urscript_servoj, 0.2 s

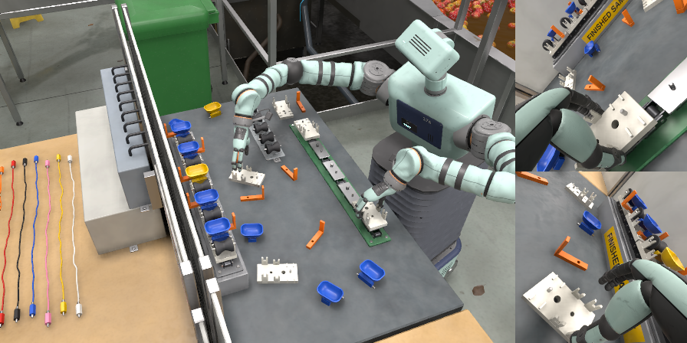R joints 97 66 -63 70 -102 73 149, 701 -259 927, -1 0 -100, 82 58 0, 70, tips 13 -2 105, 18 81 105, 4 80 105. L joints 109 76 -79 126 92 -77 86, 528 140 911, 0 0 -100, -95 30 0, 50, tips 12 -9 105, 17 -71 105, 3 -71 105. Torso joints 121. Base. Camera 1312 670 1904, -43 -59 -68, -80 60 -2
servoj([1.6881, 1.1505, -1.1045, 1.2144, -1.7776, 1.2821, 2.5990]) # right
rq_move(34) # right
set_thumb([0.013, -0.002, 0.105]) # right
set_index([0.018, 0.081, 0.105]) # right
set_middle([0.004, 0.080, 0.105]) # right
servoj([1.8941, 1.3263, -1.3712, 2.1918, 1.6063, -1.3383, 1.5004]) # left
rq_move(98) # left
set_thumb([0.012, -0.009, 0.105]) # left
set_index([0.017, -0.071, 0.105]) # left
set_middle([0.003, -0.071, 0.105]) # left
set_torso([0.121])
set_base([0.000, 0.000, 0.0000])

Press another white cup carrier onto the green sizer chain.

servoj([1.6845, 1.1456, -1.1022, 1.2152, -1.7912, 1.2617, 2.6319]) # right
rq_move(35) # right
servoj([1.8948, 1.3251, -1.3722, 2.1911, 1.6087, -1.3405, 1.5025]) # left
rq_move(145) # left
set_thumb([0.014, -0.046, 0.095]) # left
set_index([0.017, -0.045, 0.100]) # left
set_middle([0.004, -0.057, 0.102]) # left
set_base([0.000, 0.000, 0.0004])
